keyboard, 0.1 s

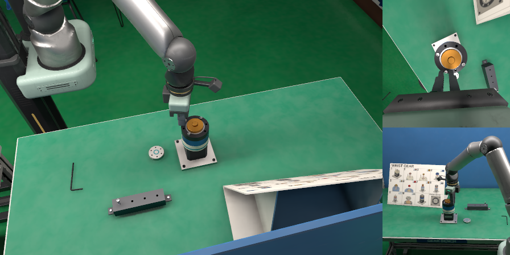R -35 680 555, 0 100 0, -9 0 -100, 12. Camera 827, -1 79 61, 100 2 0

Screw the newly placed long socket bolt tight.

-
